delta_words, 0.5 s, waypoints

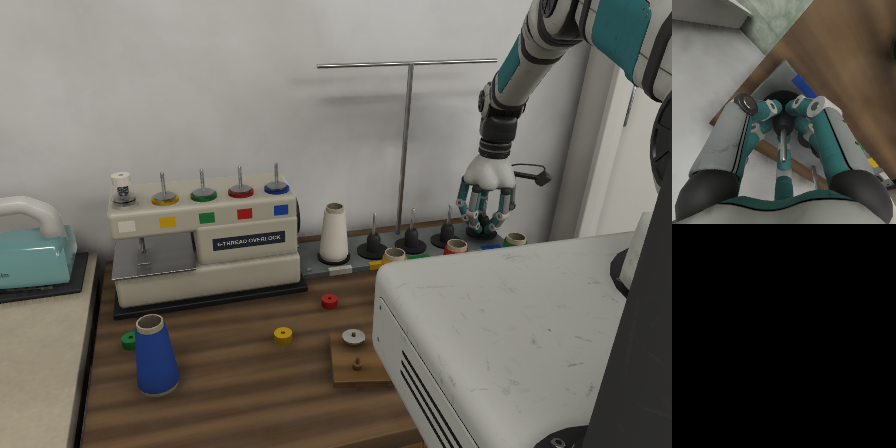R 313 480 1001, 0 100 0, -99 0 -17, 20, tips 0 -18 146, 16 -5 146, 10 15 146, -11 15 146, -17 -6 146. Base. Camera 524, 1 44 90, 100 -2 0

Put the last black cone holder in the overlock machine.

R down 8 tipaway 0 open 8t500495500i504498500m503504500r497504500l496499500 B500500500
